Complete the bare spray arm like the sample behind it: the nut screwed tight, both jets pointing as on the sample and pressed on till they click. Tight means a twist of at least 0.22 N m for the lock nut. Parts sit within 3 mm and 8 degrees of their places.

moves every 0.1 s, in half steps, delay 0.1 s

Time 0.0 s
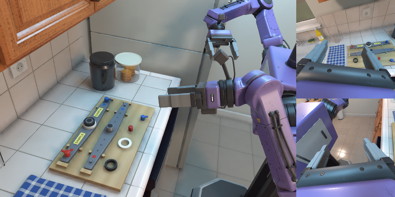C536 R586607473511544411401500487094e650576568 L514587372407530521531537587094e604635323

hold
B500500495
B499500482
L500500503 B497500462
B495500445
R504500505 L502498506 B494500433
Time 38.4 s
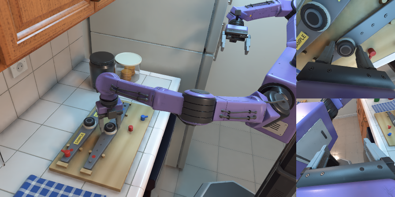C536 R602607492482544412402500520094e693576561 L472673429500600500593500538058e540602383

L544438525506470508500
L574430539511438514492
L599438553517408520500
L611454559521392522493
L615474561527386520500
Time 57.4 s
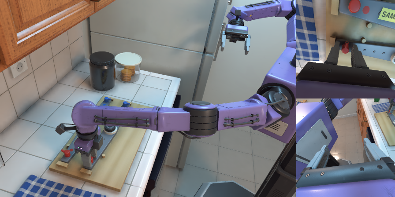C536 R602607492482544412402500520094e693576561 L459674388500600500528500596034e542607376

hold
L500500500
hold
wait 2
L501482502
L504460502500500500507
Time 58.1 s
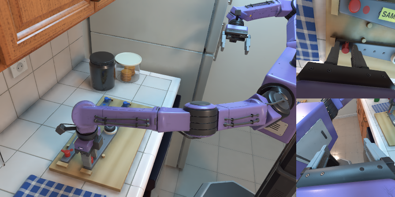C536 R602607492482544412402500520094e693576561 L459674388500600500528500596034e542607376

L510426513500500510500
L518398521500500520523
L530382537498500534500
L540380547498500544512
L543390555499500546500
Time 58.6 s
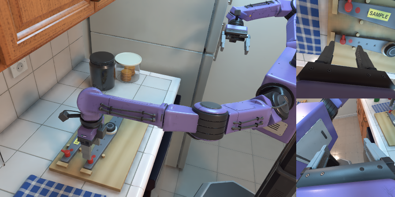C536 R602607492483544412402500520094e693576561 L461660391491600500528503596058e547603367

L539404556499500543500
L531428545501500532500
L520450530500500520500
L512472516500500510500
hold
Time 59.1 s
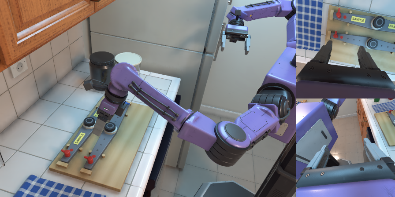C536 R602607492483544412402500520094e693576561 L469641401464593499526511596070e556609354

hold
hold
hold
hold
hold
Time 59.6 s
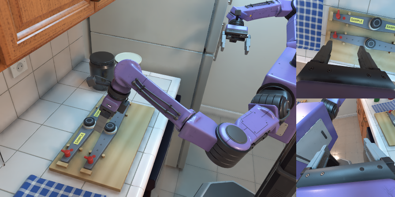C536 R602607492482544412402500520094e693576561 L469640401464593499526511596070e556609354

hold
hold
hold
hold
hold
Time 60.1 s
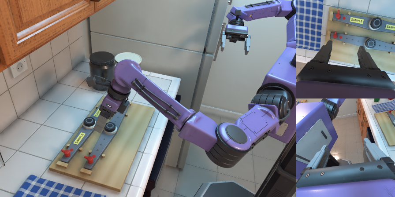C536 R602607492482544412402500520094e693576561 L469640401464593499526511596070e556609354

done
